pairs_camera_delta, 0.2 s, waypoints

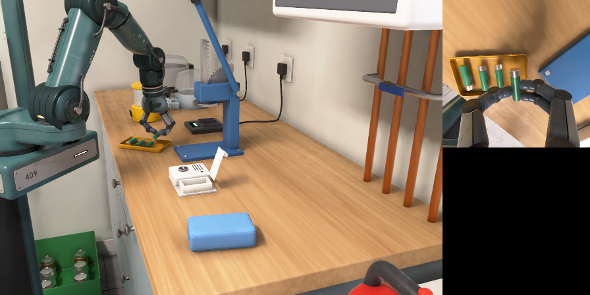R -185 -39 1258, 4 89 46, 94 12 -31, 8, tips 0 -12 109, 10 11 110, -10 11 109. Camera 1345, 0 -94 -34

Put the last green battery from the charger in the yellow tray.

position x=+0 y=+17 z=+6 rotation rx=-1.1 ry=-0.1 rz=+0.2 grip=-8 thumb thumb_x=+0 thumb_y=+6 thumb_z=-4 index index_x=+0 index_y=-8 index_z=-5 middle middle_x=+0 middle_y=-1 middle_z=+0
